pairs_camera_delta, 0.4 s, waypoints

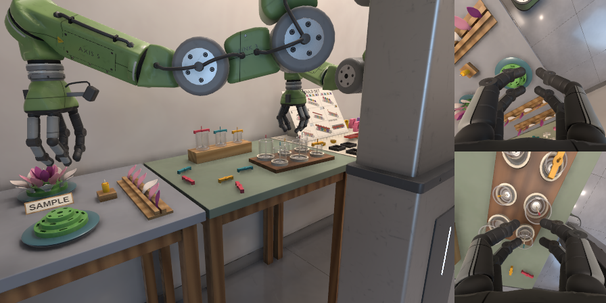R 257 -91 1086, 5 96 27, 77 13 -62, 32, tips 18 -24 146, 18 24 147, -18 24 146, -18 -23 146. L -331 11 558, 4 97 25, -5 26 -97, 16, tips 18 16 146, 18 -16 146, -18 -16 146, -18 16 146. Base. Camera 1149, -4 -97 -26

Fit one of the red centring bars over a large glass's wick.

R: position x=-141 y=+52 z=-49 rotation rx=-0.9 ry=-20.1 rz=-5.1 grip=-1 thumb thumb_x=+0 thumb_y=-1 thumb_z=+0 index index_x=+0 index_y=+0 index_z=+0 middle middle_x=+0 middle_y=+0 middle_z=+0 ring ring_x=+0 ring_y=+0 ring_z=+0 | L: position x=+0 y=+0 z=+1 rotation rx=+0.0 ry=+0.1 rz=+0.0 grip=+1 index index_x=+0 index_y=-1 index_z=+0 middle middle_x=+0 middle_y=-1 middle_z=+0 ring ring_x=+0 ring_y=+1 ring_z=+0 | base forward=+0 left=+0 turn_left=+0.0
